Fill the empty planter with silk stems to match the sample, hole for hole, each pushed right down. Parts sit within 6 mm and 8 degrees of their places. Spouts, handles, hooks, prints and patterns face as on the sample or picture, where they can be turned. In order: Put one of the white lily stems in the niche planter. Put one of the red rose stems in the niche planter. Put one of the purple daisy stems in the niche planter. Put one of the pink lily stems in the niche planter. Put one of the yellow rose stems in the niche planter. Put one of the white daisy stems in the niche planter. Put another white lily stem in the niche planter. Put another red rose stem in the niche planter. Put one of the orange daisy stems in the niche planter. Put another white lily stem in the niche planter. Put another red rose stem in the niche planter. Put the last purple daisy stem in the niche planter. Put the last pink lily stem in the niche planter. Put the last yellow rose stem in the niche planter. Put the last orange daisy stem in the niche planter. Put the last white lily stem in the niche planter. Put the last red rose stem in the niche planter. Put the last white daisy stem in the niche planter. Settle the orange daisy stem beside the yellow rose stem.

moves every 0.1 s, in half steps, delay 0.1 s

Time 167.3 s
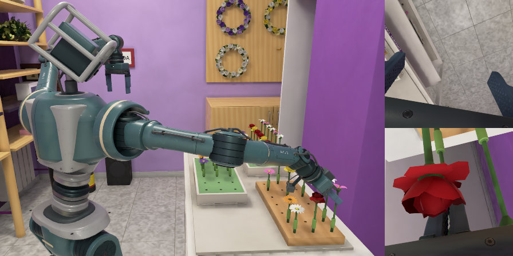C515 R623619462571571504494500600004e526558419 L415545572499600500416499554110e343509573

R500498500
R500490500
R500480500
R500460500
R498442502
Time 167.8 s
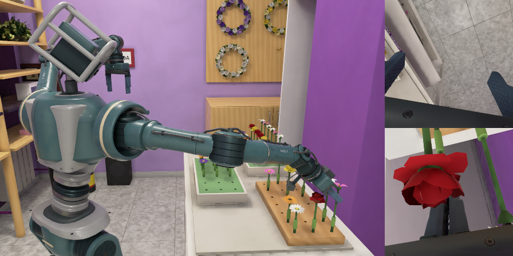C515 R623617462571571504494500600004e525558419 L415545572499600500416499554110e343509573

R488434510
R476436520
R460452537
R443468550
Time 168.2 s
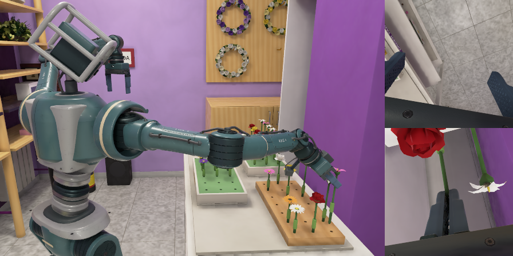C515 R620604465571571504494500600004e524557416 L415545572499600500416499554110e343509573

R431484560
R424496566
R421500570
R421500570
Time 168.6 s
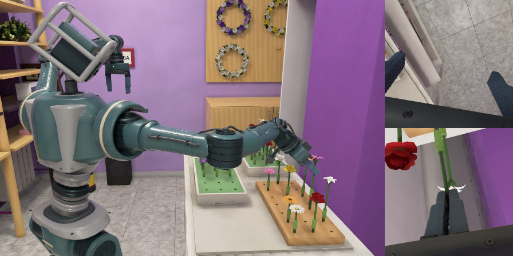C515 R605599477571571504494500600004e523557415 L415545572499600500416499554110e343509573

R421500568
R419500568e515494529
R419500568e517488538 Le500496500
R421502570e517488546
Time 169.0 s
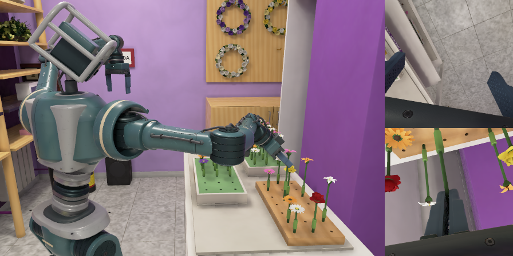C515 R588599493571571504494500600004e526556420 L415545572499600500416499554110e343509573

R424500573e520488555
R426500573
R431500578500500500500
R437500583
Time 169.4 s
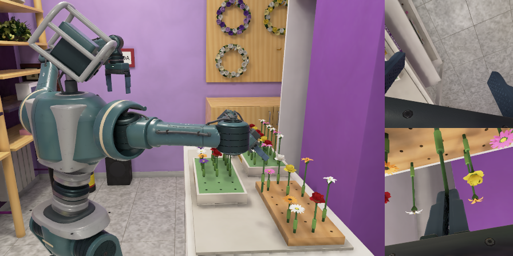C515 R570599509570571504494500600004e530554432 L415545572499600500416499554110e343509572

R444500589
R448500590
R448502590500498500500e497488597
R453504582 Le500500500
